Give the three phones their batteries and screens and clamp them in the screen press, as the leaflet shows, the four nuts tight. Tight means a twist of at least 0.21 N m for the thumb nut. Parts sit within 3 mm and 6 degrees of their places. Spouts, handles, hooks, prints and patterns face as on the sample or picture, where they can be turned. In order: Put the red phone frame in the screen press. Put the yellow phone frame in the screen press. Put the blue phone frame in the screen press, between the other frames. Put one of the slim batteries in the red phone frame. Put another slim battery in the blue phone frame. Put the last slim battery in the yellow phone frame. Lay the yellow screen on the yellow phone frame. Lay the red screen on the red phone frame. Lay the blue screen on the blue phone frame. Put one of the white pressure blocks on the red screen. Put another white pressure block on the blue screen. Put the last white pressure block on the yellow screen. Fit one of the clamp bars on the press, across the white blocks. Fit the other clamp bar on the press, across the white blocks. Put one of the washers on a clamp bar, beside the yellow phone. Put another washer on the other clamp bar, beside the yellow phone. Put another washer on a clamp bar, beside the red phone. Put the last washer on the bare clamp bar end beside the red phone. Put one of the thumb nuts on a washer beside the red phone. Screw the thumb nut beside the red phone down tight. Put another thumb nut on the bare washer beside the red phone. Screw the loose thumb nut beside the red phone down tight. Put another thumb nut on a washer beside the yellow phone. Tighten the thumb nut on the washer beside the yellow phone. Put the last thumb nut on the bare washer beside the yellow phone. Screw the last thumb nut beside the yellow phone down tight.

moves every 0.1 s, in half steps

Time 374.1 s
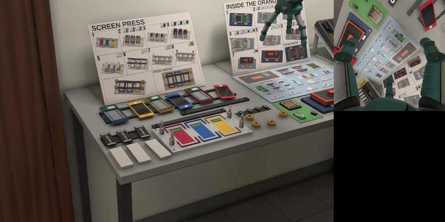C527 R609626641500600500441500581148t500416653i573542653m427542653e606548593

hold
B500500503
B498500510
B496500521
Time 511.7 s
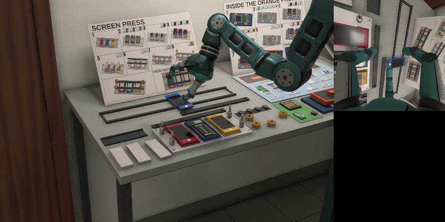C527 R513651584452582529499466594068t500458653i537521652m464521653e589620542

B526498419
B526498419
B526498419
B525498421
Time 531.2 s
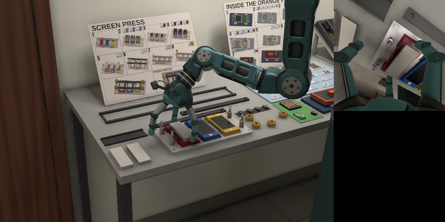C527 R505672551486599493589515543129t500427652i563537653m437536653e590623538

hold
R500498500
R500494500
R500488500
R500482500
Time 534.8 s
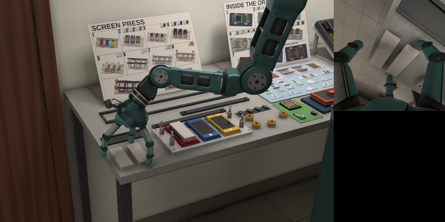C527 R472676527486599493589515543132t500426652i564537652m436537653e561621540

R500512500
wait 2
Rt500504500i498499500m502499500
Rt500506500i496498500m504498500
hold
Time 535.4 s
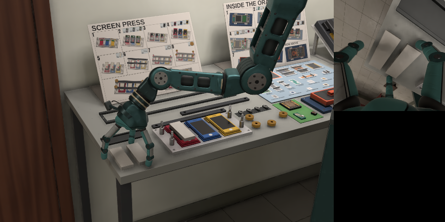C527 R472677527486599493589515543128t500429652i563537652m437536652e561621540

Ri496497500m505497500
Ri496498500
Rt500501500
Rt500502500m502499500
Rt500501501i495497501m505497501
Rt500504501i490494501m510494501
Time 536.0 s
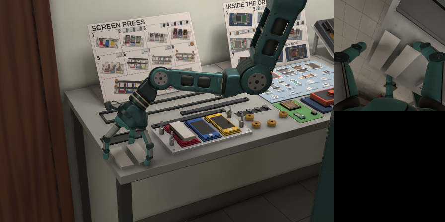C527 R472677527486599493589515543119t500433653i559534652m441534652e561621540

Rt500506501i487492501m514492501
R500498500t500506501
R500482500
R502462501t500496499i499500500m501500500
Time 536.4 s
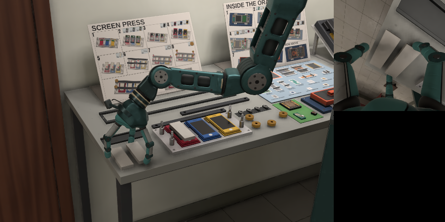C527 R472676527486599493589515543113t500439654i558533652m442533652e562621540

R510440508
R523428517501498502500t500495499
R545428529501496502500
R565440542500494500500
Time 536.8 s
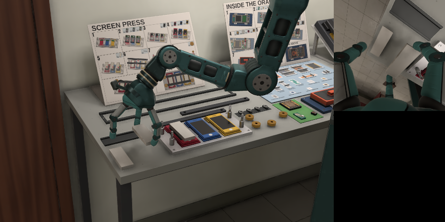C527 R479661532485599493588517545119t500434653i559534652m441534652e566622541

R578458551501494498500i497499501
R583472554501494498500
R587484555
R588494557500498500500i497498501m503498501
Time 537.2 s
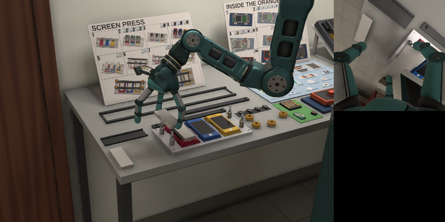C527 R496655543485599493587516547119t500433653i559534653m441534652e578624542

R588502557i496498500
R588508557501502498500
R587520555501506498500
R581532553499508498500i496498500m504498501
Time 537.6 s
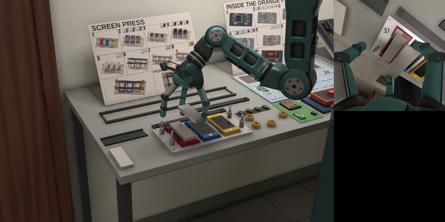C527 R515658555485599493588516545118t500433653i558534652m441534652e592623536

R560548540499506498500
R538556525499504498500m505497501
R518546512
R507528504m505497500
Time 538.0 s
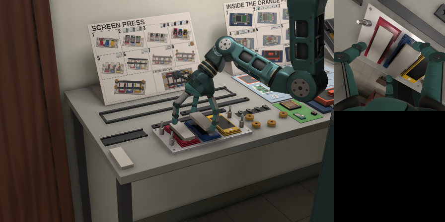C527 R522667559485599493589516543118t500433653i558534652m441534653e596622530

R502514501m505497500
Ri496497501
R500500500m505497500
Ri495497501
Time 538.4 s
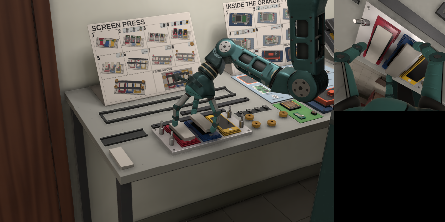C527 R522668559485599493589516543118t500433653i559534652m442534652e597622529

hold
Ri494497501
Rm505497501
Ri494496501
R500500500
R502508499
R502516499499498498500i494496501
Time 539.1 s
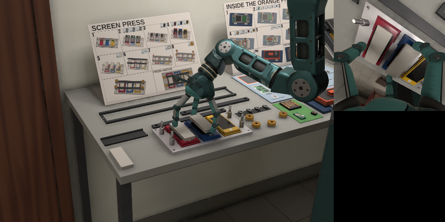C527 R522669559486599493589516543118t500433653i558534652m442534652e597622529

R502516499m506496501
R500510500
R500506500
Ri493496501m507496501
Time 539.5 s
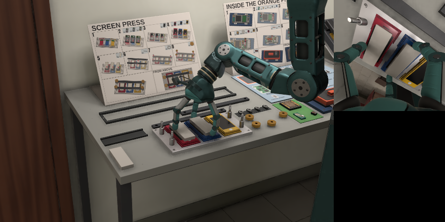C527 R522671559486599493589515544118t500433653i558534652m442534652e597622529

hold
R502502499500500500500
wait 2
Rt500497500i496498501m504498501
Rt500493500i500500502m500500502
Rm499500502
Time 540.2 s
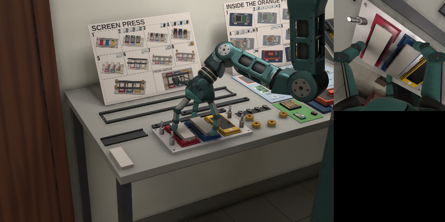C527 R522671559486599493589515544122t500429653i559534653m441534653e597622529

R500502500i501501501m499501501
Ri502501500m499501500
Ri503502500m498501500
hold
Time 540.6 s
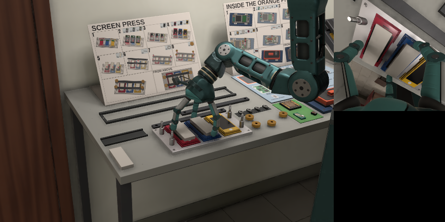C527 R522671559486599494589515544126t500427653i561535654m439535654e597622529

Ri503502499m498501499
Rm498501499
Ri503501499
Ri502501499
R500496500
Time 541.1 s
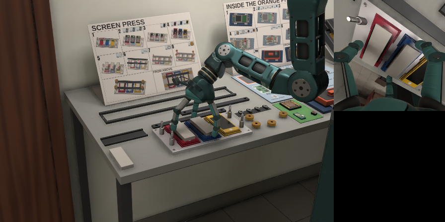C527 R522672559486599493589515544130t500426653i563537653m437536653e597622529

R500490500
R500484500
R500482500
R498486501
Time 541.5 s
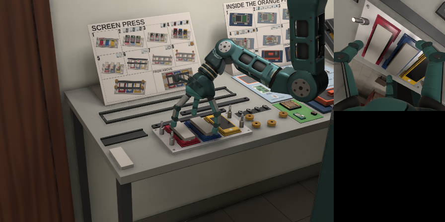C527 R522668559486599493589515544131t500426653i564537652m437536653e597622529

R500490500
hold
hold
hold
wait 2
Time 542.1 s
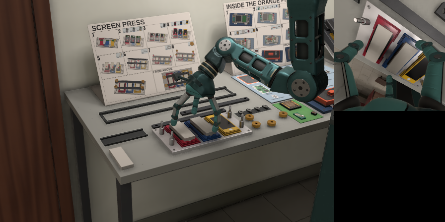C527 R522667559486599493589515544131t500426653i564537652m437536653e596622529

R495486497t500499500m499501500
R485472492500498500500
R461466477500494500500
R438468463502492501500
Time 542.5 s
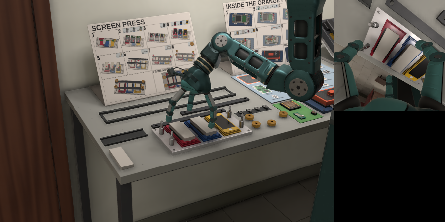C527 R517662556486599493587515546132t500425653i564537652m436537653e595622532

R419476452502492501500
R409486446501494502500
R406492443498496501500
R406496443
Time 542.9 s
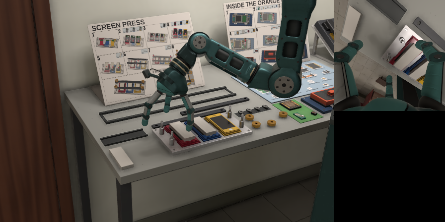C527 R498659545487599493585515550132t500425653i564537652m436537653e584624540

R406500443
R406502443501502502500
R408506444499504502500
R408510444499506502500
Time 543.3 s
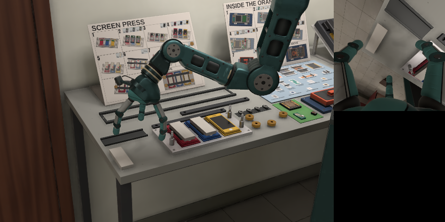C527 R478660533486599493586515548132t500425653i564537652m436537653e567622542

R409518446498508501500
R411524447498508501500
R429538459498508501500
R451548472
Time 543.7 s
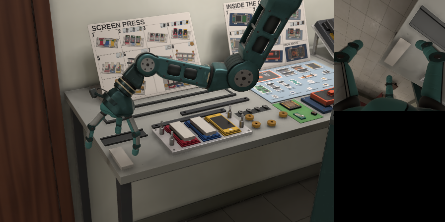C527 R461666522487599493589515543132t500425653i564537652m436537653e552618539

R475542486
R493528498501502502500
R501514502
hold
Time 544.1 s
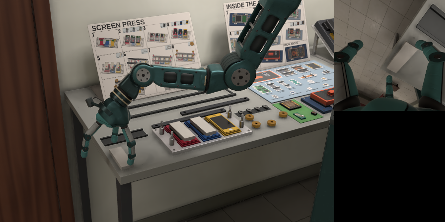C527 R459672521486599494589515542132t500425653i564537652m436537653e549617538

hold
hold
hold
R498514501
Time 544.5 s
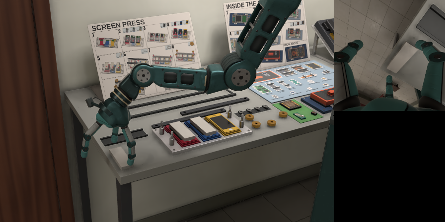C527 R459672521486599494589516542132t500425653i564537652m436537653e549617538

R499526502
R501528502
R500520500
R500512500
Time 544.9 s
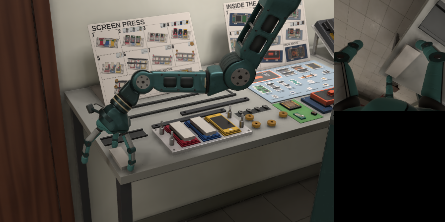C527 R459677521486599494589515542132t500425653i564537652m436537653e549617538

hold
hold
Rt500506500i495497500m504498500
hold
hold
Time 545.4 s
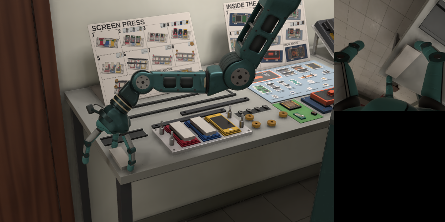C527 R459677521486599493589515542126t500430653i561535652m437537652e549617538

Ri497498500m505497500
Rt500501500m505497500
Rt500501500
Rt500499500m502499501
Rt500502500i493496501m506496501
Rt500506501i489493501m511494502
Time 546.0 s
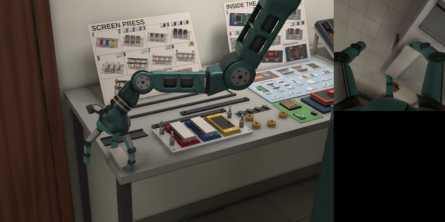C527 R459677521486599494589515542121t500431653i559534652m440535652e549617538

Rt500508501i486492501m514492502
R500492500
R500476500
R509456502500500500500t500495499i501501500m502499500
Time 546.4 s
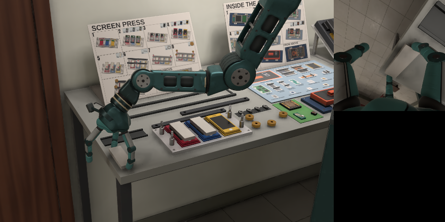C527 R459675521486599494589515542113t500439654i556533653m441534653e549617538

R521438503501500498500i502501500
R539432506502500493500
R554434508504500491500m503498500
R567438511505500488500
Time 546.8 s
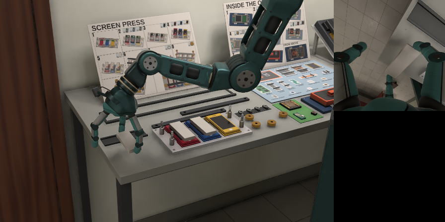C527 R467662523489599495590512543119t500434653i559534652m441534652e554619538

R573444511505500488500i498499500
R573452509505500488500
R567462509505500488500i497498500m503498500
R550472507504500491500
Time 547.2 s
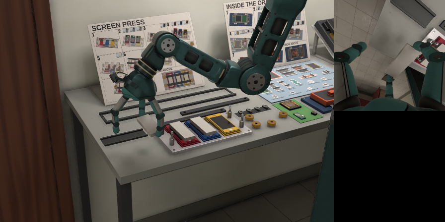C527 R482651525496600499590504543119t500434653i560534652m442534652e560621539

R530482504502498493500i496498500
R515490502503498495500
hold
Ri496498501
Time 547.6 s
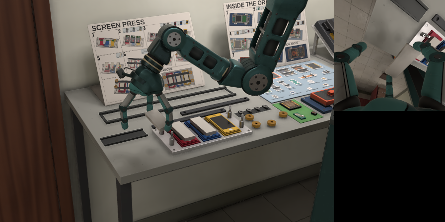C527 R486649526499600500590500544118t500434653i559534652m442534652e561621539

R500500500i496497501
hold
Ri495497501m504498501
hold
Ri495497501 B499500499
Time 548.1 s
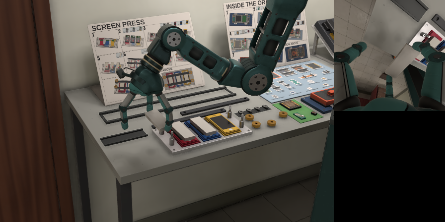C527 R486649526500600500590500544118t500434653i558534652m441534652e561621539

Rm505497501 B499500497
Ri495497501 B498500493
B498500490
B498500487
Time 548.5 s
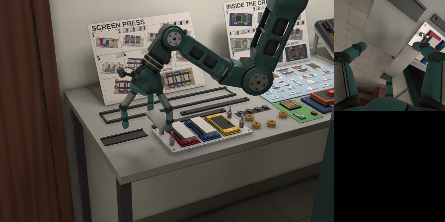C527 R487649528500600500591500542118t500434653i558534653m441534652e562621539

Rm506497501 B498500485
B497500484
B496500483
Ri494497501 B496500482
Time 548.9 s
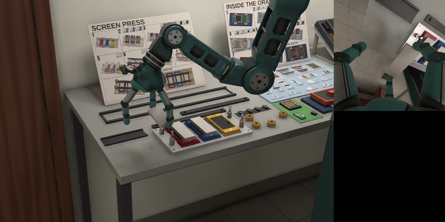C527 R488649532500600500593500538118t500434653i558534653m442534652e563621540

Rm506496501 B496500482
B497500482
B497500483
Ri494496500m507496500 B497500484
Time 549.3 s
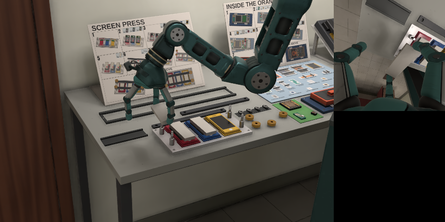C527 R489649537500600500594500533118t500434653i558534653m442534653e565621542

B497500486
B497500487
Ri493496501 B497500490
Ri493496501 B498500492
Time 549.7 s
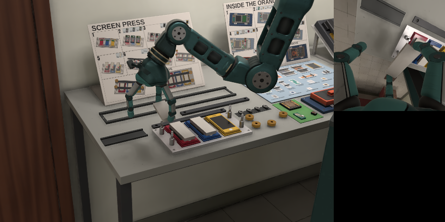C527 R490649541500600500596500530117t500434653i559534652m442533652e566621543

B499500494
Ri492496501
B499500500
Rm507496501 B499500499
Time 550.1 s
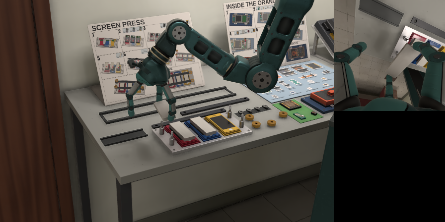C527 R491649542500600500596500529117t500434653i558534652m442533652e567621543

B499500496
Ri492495501 B499500492
B498500489
B497500487
